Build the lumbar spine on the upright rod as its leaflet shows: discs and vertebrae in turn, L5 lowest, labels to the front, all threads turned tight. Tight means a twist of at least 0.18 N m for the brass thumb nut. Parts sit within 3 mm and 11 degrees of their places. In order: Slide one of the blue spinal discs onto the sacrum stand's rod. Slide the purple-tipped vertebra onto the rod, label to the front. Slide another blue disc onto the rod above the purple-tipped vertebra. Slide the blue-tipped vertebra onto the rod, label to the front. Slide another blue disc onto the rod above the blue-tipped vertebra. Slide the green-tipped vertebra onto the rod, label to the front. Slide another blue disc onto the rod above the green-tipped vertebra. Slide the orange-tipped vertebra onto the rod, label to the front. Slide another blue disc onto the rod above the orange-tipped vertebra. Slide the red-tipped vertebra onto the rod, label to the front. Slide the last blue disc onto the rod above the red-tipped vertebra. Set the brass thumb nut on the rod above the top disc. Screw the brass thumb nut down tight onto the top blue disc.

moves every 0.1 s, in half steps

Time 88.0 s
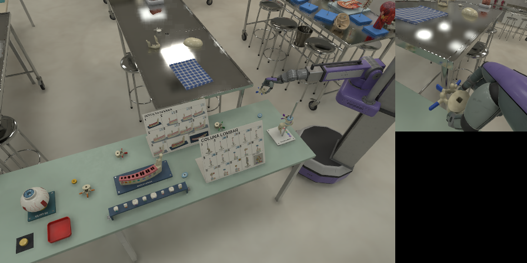C550 R636815616459588478453500588020t515517622i516572623m507532570r492529564l483531557e698772606

R539438597500542500500
R538436600500542500500
R536436599502542499500
R536438599502542499500
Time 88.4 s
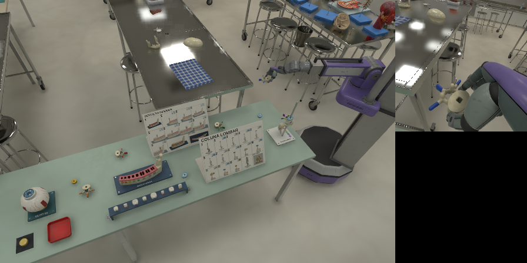C550 R643803635454588489479501598020t515516622i516571623m507532570r492529564l483531557e701762614

R536436599502542499500
R537436600502542499500
R536436599502542499500
R536436599500542500500
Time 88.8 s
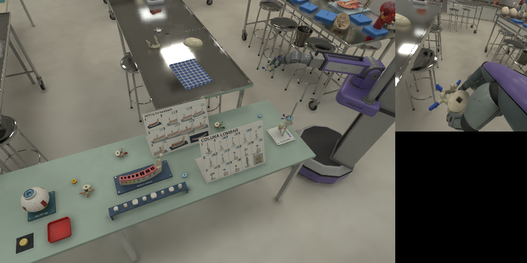C550 R650791654453588502505500600020t515516622i516571623m507532570r492529564l483531557e701753622

R536438599500542500500
R536438599502542499500
R534436600502542499500
R534436600502544499500
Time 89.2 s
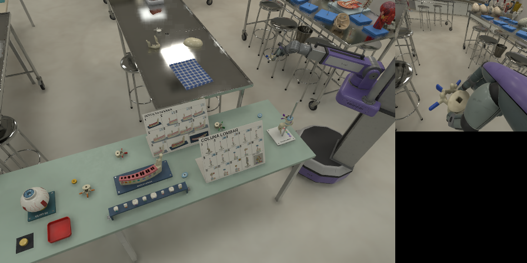C550 R657779673456588514532501595020t515516622i516571623m507532570r492529564l483531557e699743633

R534436600502544499500
R536436599502542499500
R535436601500542500500
R535436601500542500500
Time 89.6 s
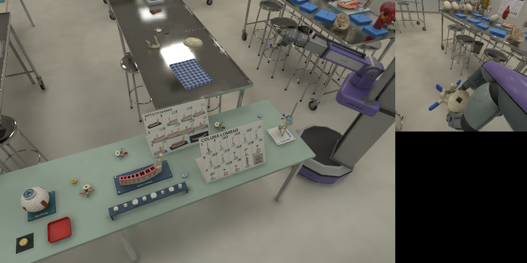C550 R664768692461589526556501583020t515516622i516571623m507532570r492529564l483531557e695733646

R535436601502544499500
R535438597502542499500
R533440593502540499500
R527450578500532500500
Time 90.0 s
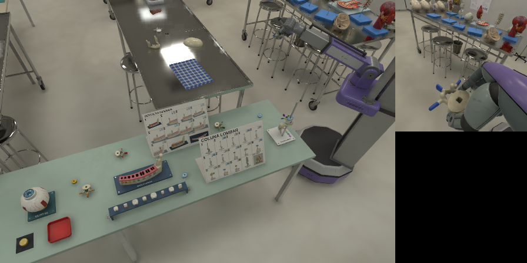C550 R670756710470589535576500565020t515516622i516571623m507532570r492529564l483531557e690723662

R521464557502524499500
R514478536502514499500t502519496i502483497l501500500
Rt501513497i500490498
R505494504t501510498i500492499
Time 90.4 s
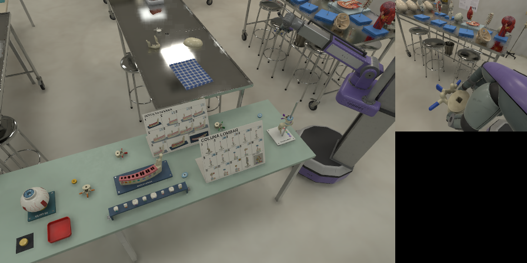C550 R672753716473589538581500558021t515516622i515572623m507532570r492529564l483531556e687718669

hold
hold
Ri501490499
B499502500
B496505500
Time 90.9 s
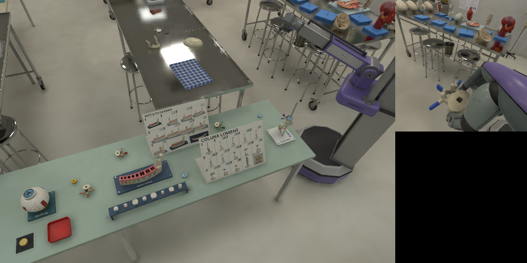C550 R672753716473589538581500558021t515516622i515573623m507532570r492529564l483531556e687718669

R502498499 B492510500
B489514500
B486519500
B483522500
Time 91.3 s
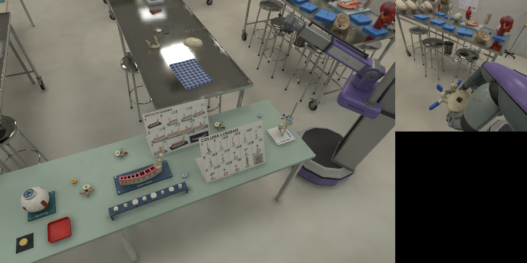C550 R673753709473589538581500558021t515516622i515573623m507532570r492529564l483531556e688718662

B479526500
B476530500
B474534499
B472538499
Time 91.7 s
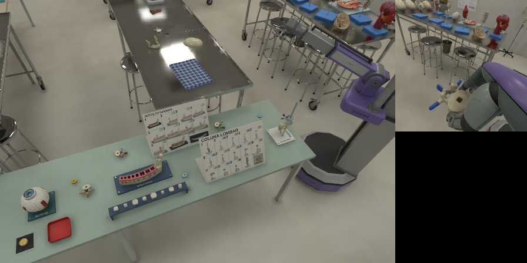C550 R673753696473589538581500558021t515516622i515573623m507532570r492529564l483531556e688718646

B470540500
B467543500
B464546500
B462548500
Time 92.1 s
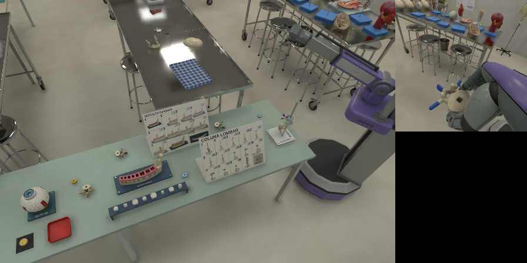C550 R674753672473589538581500558021t515516622i515573623m507532570r492529564l483531556e689718625

B461550499
Rt500510499 B460552499
B458554500
B458555500
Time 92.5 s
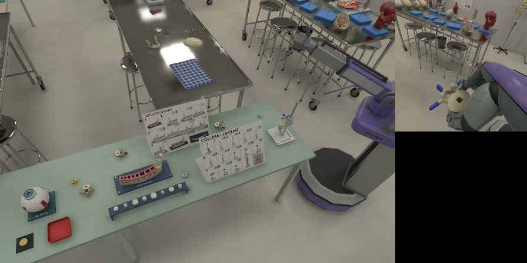C550 R675753645473589538581499558021t515516622i515572623m507532570r492529564l483531556e690718598

B457556499
B456557499
B456557500
B457556500
